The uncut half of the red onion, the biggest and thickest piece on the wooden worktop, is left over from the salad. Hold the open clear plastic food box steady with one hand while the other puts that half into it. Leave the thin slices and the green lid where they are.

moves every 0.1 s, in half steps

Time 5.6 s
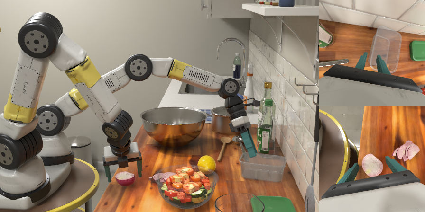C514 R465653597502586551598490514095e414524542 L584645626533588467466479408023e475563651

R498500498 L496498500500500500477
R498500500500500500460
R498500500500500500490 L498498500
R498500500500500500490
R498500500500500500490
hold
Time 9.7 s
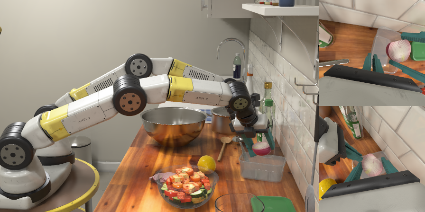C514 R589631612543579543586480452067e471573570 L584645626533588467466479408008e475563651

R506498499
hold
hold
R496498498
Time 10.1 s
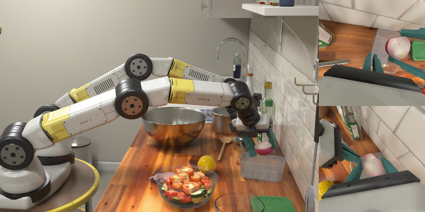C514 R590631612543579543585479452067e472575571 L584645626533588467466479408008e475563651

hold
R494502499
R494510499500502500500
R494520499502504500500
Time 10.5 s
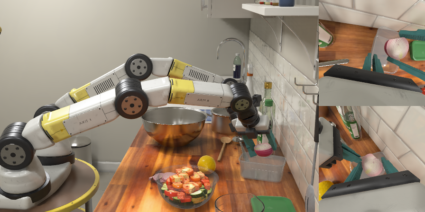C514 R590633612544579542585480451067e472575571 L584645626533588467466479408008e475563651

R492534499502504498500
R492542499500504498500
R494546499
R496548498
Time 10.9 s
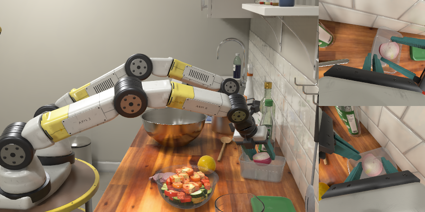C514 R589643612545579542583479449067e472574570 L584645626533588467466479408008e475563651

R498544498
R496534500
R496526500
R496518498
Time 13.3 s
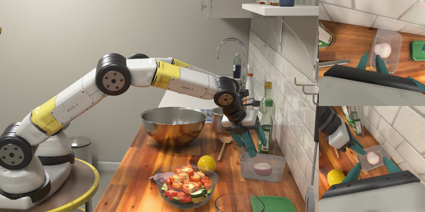C514 R576624602546579542583479449078e460554562 L584645626534588468466479408028e475563651

R441454461 L492484503500500500503
R456468471 L491472505
R472482481 L489462509500500500515
R485492492 L480450515
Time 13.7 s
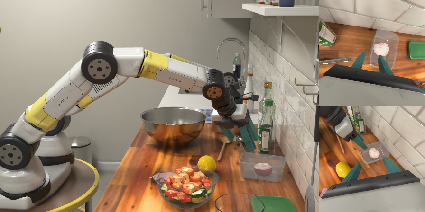C514 R568618597545579542583479449078e452545557 L582639627534588468466479408046e473560652

L470444522500500500514
L457440529
R498498500 L450440534
L450444532
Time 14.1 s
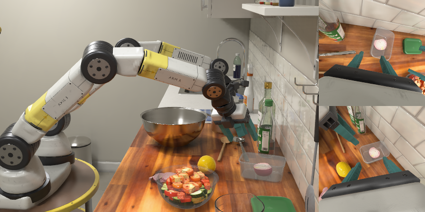C514 R568618597545579542583479449078e451544556 L573626634534588468466479408060e465549656

L455452528
L466466520
L477478513
L489490505
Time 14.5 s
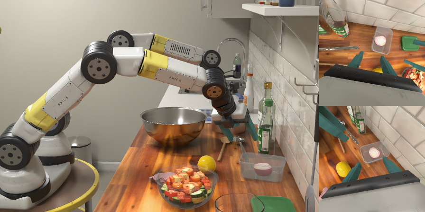C514 R568618597545579542583479449078e451544556 L567619638534588468466479408060e458542658

R498498498
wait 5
R496498498
hold
hold
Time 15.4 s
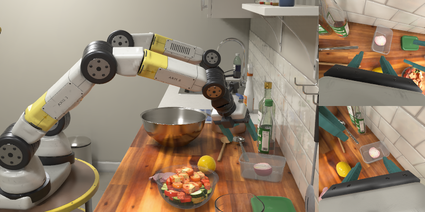C514 R568618597545579542583479449078e451544556 L567619638533588468466479408060e457542658

R498498498 L498498498
hold
hold
hold
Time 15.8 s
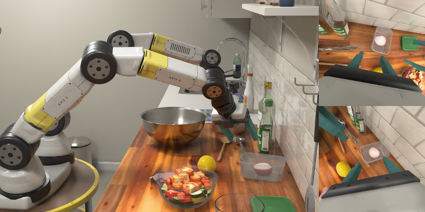C514 R568618597545579542583479449078e451544556 L568619638533588468466479408060e458542658

hold
hold
hold
hold
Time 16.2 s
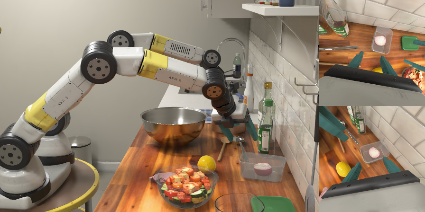C514 R568618597545579542583479449078e451544556 L568619638533588468466479408060e458542658

done
